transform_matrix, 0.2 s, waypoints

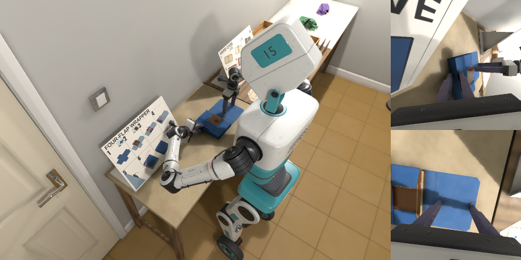R 445 -281 20, -1 5 -100, 8 -100 -5, 90. L 463 -27 27, 7 -82 -57, 4 -57 82, 23. Base. Camera -185 724 1207, 43 -47 -77, -74 -67 0
right matrix: 0.997 0.080 -0.006 0.445 0.080 -0.995 0.051 -0.281 -0.002 -0.052 -0.999 0.020; gripper: 0.090
left matrix: 0.997 0.042 0.066 0.463 0.078 -0.567 -0.820 -0.027 0.003 0.823 -0.568 0.027; gripper: 0.023
base: 0.000 0.000 0.000

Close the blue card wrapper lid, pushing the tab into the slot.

right matrix: 0.997 0.079 -0.008 0.447 0.080 -0.994 0.075 -0.289 -0.002 -0.076 -0.997 0.035
left matrix: 0.997 0.055 0.061 0.463 0.081 -0.615 -0.784 -0.020 -0.006 0.787 -0.617 0.006; gripper: 0.020
